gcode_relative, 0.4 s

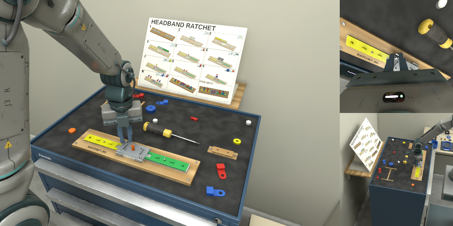R 431 8 37, 1 0 -100, 60 -80 0, 14. Base. Camera -39 -368 538, 74 35 -57, 43 -90 0

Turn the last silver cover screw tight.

G91 G1 X-5.3 Y2.7 Z-0.2 A-0.2 B0.0 C47.8 S13.7
